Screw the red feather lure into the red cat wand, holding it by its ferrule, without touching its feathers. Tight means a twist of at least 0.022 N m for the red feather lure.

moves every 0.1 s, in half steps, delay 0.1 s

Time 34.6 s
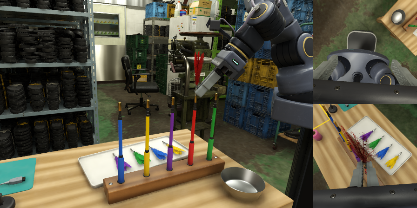C517 R529533387439579507512500599006e572437443 L632455370500600500412500547110e704422385

R500498500500556500500
R500498500500572502500
R500498500500586502500
R500498500500592502500e465550435
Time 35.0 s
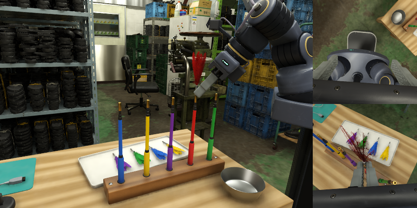C517 R528533386449579533554500584006e566443434 L632455370500600500412500547110e704422385

R500498500500594502500
R500498502500596502500
R500498502500596502500
R502498502500596502500e474554470
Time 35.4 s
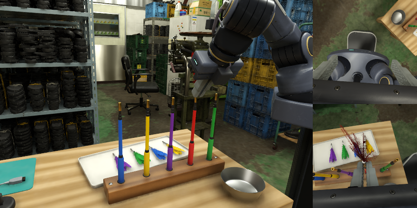C517 R528533386483579559596500528006e559454421 L632455370500600500412500547110e704421385

R502498502500594502500
R502500502500596500500
R502500502500594500500
R503500503502592500500
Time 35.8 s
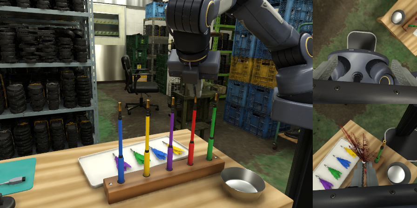C517 R527533386531579553587499450005e553466417 L632455370500600500412500547110e704422385

R503498503502594500500
R503498503500596500500e479510551
R503498503500596502500
R505500503502594500500
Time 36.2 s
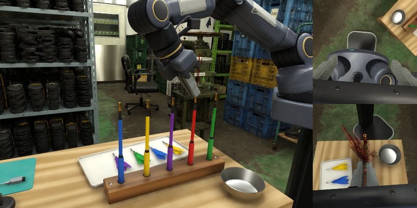C517 R527533386556579525541499409006e550469423 L632455370500600500412500547110e704422385

R505500503502594500500
R505498503500592500500
R506498501500596498500
R506498501502592498500
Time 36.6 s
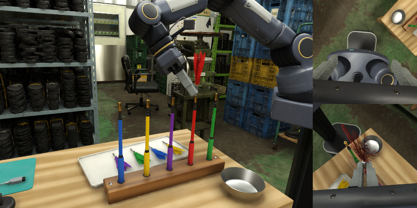C517 R527533387559579481471499404006e551461440 L632455370500600500412500547110e704421385

R506498501502594498500e552436560
R506498499500592500500
R506498499500592500500
R506498499502594498500
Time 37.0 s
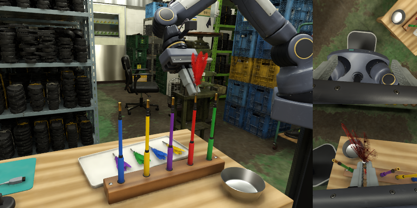C517 R527534387532578447415499447006e562447453 L632455370500600500412500547110e704422385

R504498499500592498500
R504498499500594498500
R504498499500592498500
R504498499500582498500
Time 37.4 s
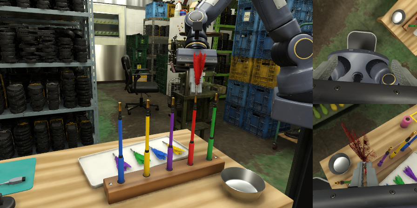C517 R528534387490578439401500515006e578434456 L632455370500600500412500547110e704422385

R504498499500566498500
R504500499502550498512
R504500499500536500500
R502498498500524500500
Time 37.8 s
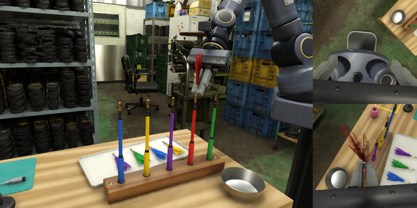C517 R528534387464579450419500559006e586429454 L632455370500600500412500547110e704422385

R502498498500512498500
hold
R502498502500500500500
hold
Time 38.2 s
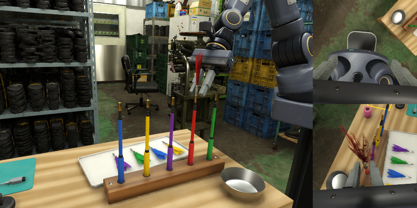C517 R528534387460579453424500565018e588428451 L632455370500600500412500547110e704422385

hold
hold
R504498499500490500500
R504498499500480500500
R502500502500470500500
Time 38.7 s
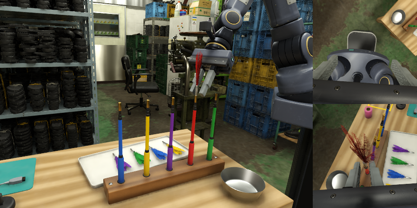C517 R528534387461579452422500563018e588428452 L632455370500600500412500547110e704422385

R500498500500456502500
R500496500500442502500
R502496500500426500500
R502498500500412500500e442538512
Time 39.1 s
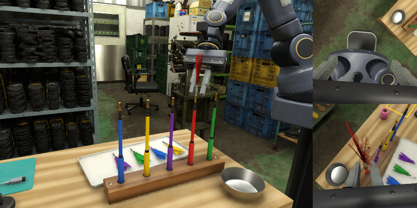C517 R528534387477579443407500536018e583431456 L632455370500600500412500547110e704422385

R500498500500402500500
R500498502500398500500
R502500500500396500500
R504500499500394500500
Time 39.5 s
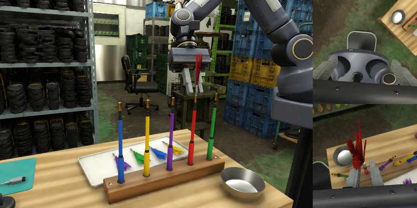C517 R527533387520579442406499467018e569441457 L631455370500600500412500547110e704422385

R504498499500396498500
R504498499502394500500
R504498499502394500500
R505498497502396500500e461570416
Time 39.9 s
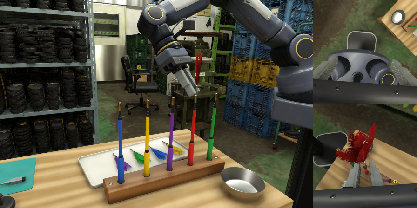C517 R527534387557579479466499406018e551461441 L632455370500600500412500547110e704422385

R505498497500394500500
R504498499500392500500
R506498499502394500500
R507498497502394500500
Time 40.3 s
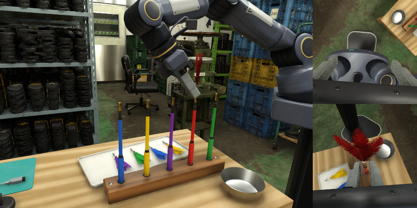C517 R527534386558579520534499406018e548469428 L632455370500600500412500547110e704421385

R507496497502392502500
R506496499500392502500e534460464
R506496501500394500500
R504498501500396500500
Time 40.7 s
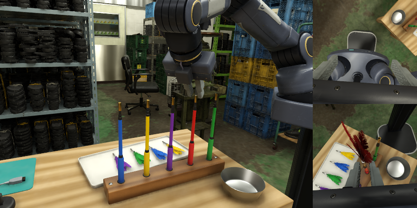C517 R528534386525579556591500459018e554465417 L632455370500600500412500547110e704422385

R504498501500394500500
R506496501500396500500e525446536
R506496501500394502500
R504498501500396502500
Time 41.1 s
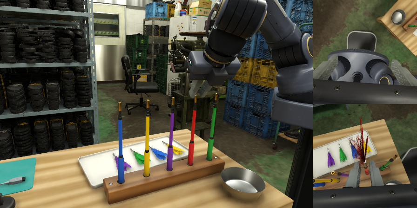C517 R528534386479579558594500535018e560454421 L632455370500600500412500547110e704422385

R503498503500400500500
R505498503500412498500e528458568
R505498503500424500500
R504498501500440500482
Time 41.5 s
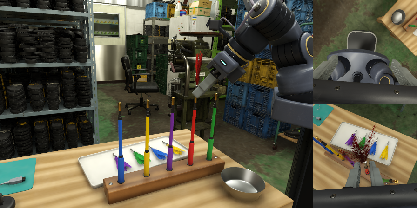C517 R528534386443579524539500592018e568441437 L632455370500600500412500547110e704421385

R504498501500454500500
R504498501500472500500
R504498501498502500500
R502500500500528500500
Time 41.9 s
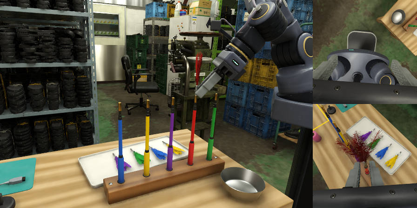C517 R529534386438578507511500599017e571438442 L632455370500600500412500547110e704421385

R500500498500546500500
R500500498498562500500
R500500498498580500500e464544441
R500500498500590500500
